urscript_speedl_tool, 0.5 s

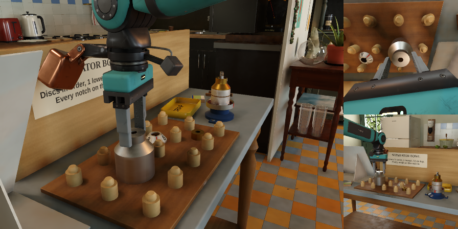R -73 206 459, 0 100 0, -28 0 -96, 57. Camera 306, 0 35 94, 100 1 0

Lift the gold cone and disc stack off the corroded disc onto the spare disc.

speedl(in_tool([0.001, -0.006, -0.027, 0.00, 0.00, 0.04]), a=5)
rq_move(112)
